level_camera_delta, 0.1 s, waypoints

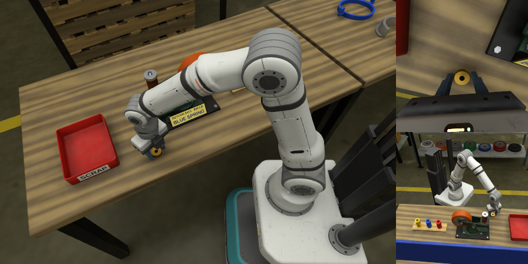R -186 727 431, 0 100 1, 67 0 75, 47. Base. Camera 741, -5 82 57, 100 6 0

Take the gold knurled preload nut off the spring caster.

R500500500500501500504 B500500500
